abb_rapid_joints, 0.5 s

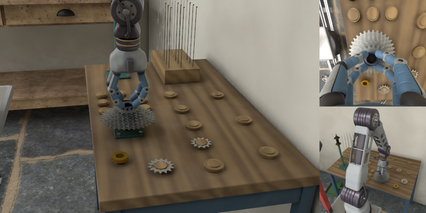R joints 3 23 128 11 30 -11, 729 2 98, 0 10 -100, 100 -3 0, 15, tips 19 -18 146, 18 14 147, -18 15 146, -18 -20 147. Torso joints 320. Base. Camera 599 -937 519, 20 88 -42, 98 -22 1
MoveAbsJ [3.0,22.8,127.9,11.1,29.9,-11.0], vmax, fine, tool0;
g_MoveTo 15.1;
Set_thumb [18.8,-17.5,146.1];
Set_index [18.4,13.6,147.4];
Set_middle [-18.4,15.0,145.6];
Set_ring [-18.4,-19.9,147.1];
Set_torso [320.1];
Set_base [0.0,0.0,0.0];

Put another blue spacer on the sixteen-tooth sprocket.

MoveAbsJ [3.8,23.7,127.3,13.3,30.6,-13.7], vmax, fine, tool0;
g_MoveTo 0.3;
Set_thumb [18.7,-16.1,145.7];
Set_index [18.4,5.0,144.2];
Set_middle [-18.4,12.7,144.9];
Set_ring [-18.4,-13.1,145.2];
Set_base [0.0,-0.1,0.0];
